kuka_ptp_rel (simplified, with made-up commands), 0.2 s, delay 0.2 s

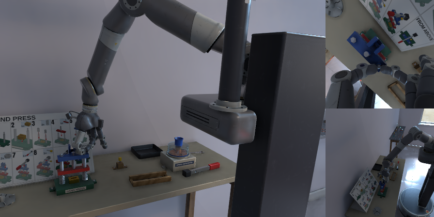R joints -57 56 -20 95 31 36 45, 497 408 147, 3 10 -99, 73 -68 -4, 6, tips 0 -18 158, 30 110 168, 0 11 159, -30 109 169. Torso joints 978. Base. Camera -539 572 558, 88 -44 -20, -43 -90 5

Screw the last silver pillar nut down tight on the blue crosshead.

PTP_REL {A1 -3.27, A2 1.37, A3 -4.40, A4 0.17, A5 4.94, A6 2.32, A7 15.34}
GRIP(0.0)
SET_thumb({thumb_x 0.0, thumb_y 2.2, thumb_z -1.1})
SET_index({index_x 0.0, index_y -3.6, index_z 1.5})
SET_middle({middle_x 0.0, middle_y -2.7, middle_z -1.5})
SET_ring({ring_x 0.0, ring_y -4.4, ring_z 2.8})
